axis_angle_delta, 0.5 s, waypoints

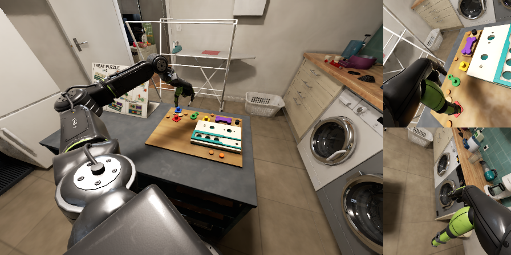R 385 -305 345, 0 0 -100, 100 0 0, 96, tips 15 -12 123, 21 106 124, 4 106 125, -13 107 122, -28 104 102. L 461 488 169, 2 1 -100, -98 19 -2, 54, tips 15 2 124, 15 -90 125, 6 -43 75, -10 -40 66, -21 -39 60. Base. Head 45 42. Camera 80 60 507, 53 53 -67, 71 -71 0

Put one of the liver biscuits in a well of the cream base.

right position: 0.0 0.0 0.0
left position: -1.2 5.0 -2.2; rotation: -0.08 -0.06 -0.99 4.9; gripper: 2.5; thumb: 0.0 -2.2 0.0; index: 0.0 1.5 0.0; middle: 0.0 0.0 0.0; ring: 0.0 0.0 0.0; little: 0.0 0.0 0.0
base: 0.0 0.0 0.0
head: -0.1 0.0
